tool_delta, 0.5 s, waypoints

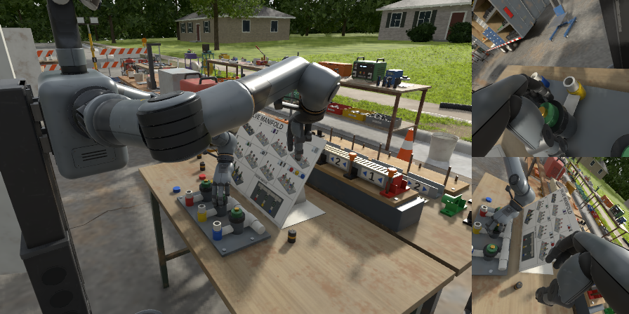R 163 296 744, -1 100 0, 1 0 100, 46, tips 17 16 124, 26 78 125, 6 78 125, -13 40 67. L -64 584 976, 0 100 1, 9 -1 100, 70, tips 16 -4 124, 28 -90 125, 6 -91 125, -13 -40 64. Base. Camera 665, 0 39 92, 100 0 0

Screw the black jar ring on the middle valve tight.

R500499500500500500501t500500500i500500500m500500500r500500500 L501496500501500398499t500500500i500501500m500501500r500500502 B500500500
